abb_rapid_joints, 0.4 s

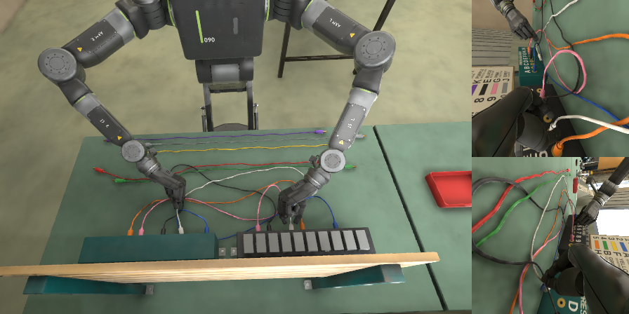R joints 84 48 -118 93 6 0 18, 561 -176 38, 72 2 -69, -1 100 1, 0, tips 11 45 124, 21 46 124, 7 45 63, -10 43 56, -22 42 51. L joints 91 38 -126 73 13 15 20, 635 187 61, 72 -4 -69, 4 100 -2, 9, tips 15 -30 124, 15 -64 126, 7 -43 74, -9 -41 66, -21 -39 59. Torso joints 326. Base. Camera 832 32 809, -50 -1 -87, 4 100 -3
T_ROB_R: MoveAbsJ [84.2,48.4,-118.0,92.5,6.0,-0.4,17.6], vmax, fine, tool0;
T_ROB_R: g_MoveTo 0.0;
T_ROB_R: Set_thumb [10.8,45.1,124.2];
T_ROB_R: Set_index [21.3,46.1,124.2];
T_ROB_R: Set_middle [6.5,45.1,62.7];
T_ROB_R: Set_ring [-9.9,43.2,55.8];
T_ROB_R: Set_little [-21.9,41.8,50.9];
T_ROB_L: MoveAbsJ [90.9,38.4,-125.9,73.3,12.8,14.8,20.1], vmax, fine, tool0;
T_ROB_L: g_MoveTo 8.7;
T_ROB_L: Set_thumb [15.2,-29.8,124.1];
T_ROB_L: Set_index [15.1,-64.0,125.5];
T_ROB_L: Set_middle [6.6,-43.0,74.1];
T_ROB_L: Set_ring [-9.5,-40.6,66.1];
T_ROB_L: Set_little [-21.3,-38.7,59.4];
Set_torso [326.2];
Set_base [0.0,0.0,0.0];

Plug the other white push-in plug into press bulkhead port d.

T_ROB_R: MoveAbsJ [84.4,48.6,-118.2,92.6,6.0,-0.2,17.6], vmax, fine, tool0;
T_ROB_R: g_MoveTo 0.5;
T_ROB_R: Set_thumb [15.7,45.3,123.2];
T_ROB_R: Set_index [17.8,46.5,123.2];
T_ROB_R: Set_middle [6.5,44.6,65.7];
T_ROB_R: Set_ring [-9.9,42.2,58.7];
T_ROB_R: Set_little [-21.4,40.8,52.9];
T_ROB_L: g_MoveTo 9.1;
T_ROB_L: Set_thumb [14.8,-29.1,124.6];
T_ROB_L: Set_index [15.5,-64.0,125.1];
T_ROB_L: Set_middle [6.5,-43.3,74.0];
T_ROB_L: Set_ring [-9.5,-40.6,66.3];
T_ROB_L: Set_little [-20.9,-38.8,59.1];
Set_base [-0.1,0.0,0.0];
